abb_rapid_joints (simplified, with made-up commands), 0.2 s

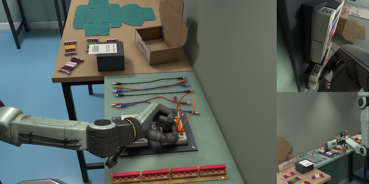R joints 20 -9 107 62 -60 -144, 589 -9 45, 91 -10 -40, 10 99 -1, 0, tips 21 45 128, 25 64 132, 8 54 76, -14 52 68. Torso joints 618. Base. Camera 416 -525 633, 8 77 -64, 100 -9 1
MoveAbsJ [20.4,-9.1,107.4,62.0,-59.8,-143.6], v10, fine, tool0;
g_MoveTo 0.0;
Set_thumb [21.1,44.9,128.5];
Set_index [25.1,64.4,131.8];
Set_middle [8.4,54.1,75.7];
Set_ring [-13.6,51.6,67.7];
Set_torso [618.0];
Set_base [0.0,0.0,0.0];

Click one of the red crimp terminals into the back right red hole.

MoveAbsJ [20.2,-9.2,107.5,61.6,-59.8,-143.3], v10, fine, tool0;
Set_thumb [21.1,45.9,128.5];
Set_index [25.1,63.4,131.8];
Set_middle [8.3,54.2,75.6];
Set_ring [-13.6,51.8,68.5];
Set_base [-0.2,0.0,0.0];
